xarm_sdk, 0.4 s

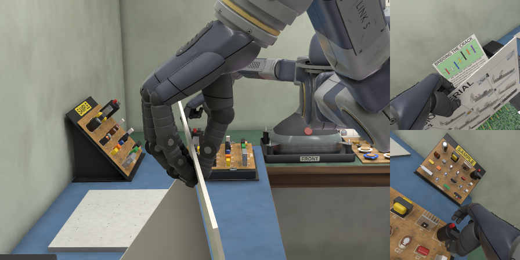R 583 -582 103, 5 -1 -100, 97 23 4, 47, tips 15 15 124, 24 78 126, 6 77 125, -10 40 66, -21 39 59. L 171 715 377, -3 -10 -99, -97 -24 6, 0, tips 15 -39 124, 21 -52 125, 3 -50 124, -12 -48 121, -28 -50 109. Base. Camera 7 1209 531, 30 -93 -22, -95 -30 -3
right.set_servo_cartesian([582.8, -581.9, 103.1, 177.5, 1.1, 103.1])
right.set_gripper_position(420)
right.move_thumb(14.9, 15.2, 124.1)
right.move_index(24.1, 77.8, 125.5)
right.move_middle(6.0, 77.4, 125.3)
right.move_ring(-10.0, 40.1, 66.0)
right.move_little(-20.9, 38.9, 59.4)
left.set_servo_cartesian([170.6, 714.7, 377.0, 176.8, -4.9, -76.0])
left.set_gripper_position(0)
left.move_thumb(15.2, -39.3, 123.6)
left.move_index(21.3, -51.8, 124.7)
left.move_middle(3.3, -49.9, 123.9)
left.move_ring(-12.2, -48.1, 121.3)
left.move_little(-27.9, -49.7, 109.4)
base.move(0.0, 0.0, 0.0)

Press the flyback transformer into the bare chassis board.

right.set_servo_cartesian([512.7, -596.0, 171.7, 178.3, 0.8, 108.7])
right.set_gripper_position(421)
right.move_thumb(15.1, 15.3, 124.1)
right.move_middle(5.9, 77.3, 125.3)
right.move_ring(-10.0, 40.1, 65.5)
right.move_little(-20.6, 38.9, 59.5)
left.set_servo_cartesian([170.0, 714.5, 378.0, 176.9, -5.0, -76.0])
left.move_thumb(17.4, -72.4, 105.6)
left.move_index(18.6, -28.8, 111.7)
left.move_middle(4.7, -41.9, 118.7)
left.move_ring(-11.3, -44.9, 119.3)
left.move_little(-27.8, -49.7, 109.4)
base.move(-0.1, -0.2, 0.0)
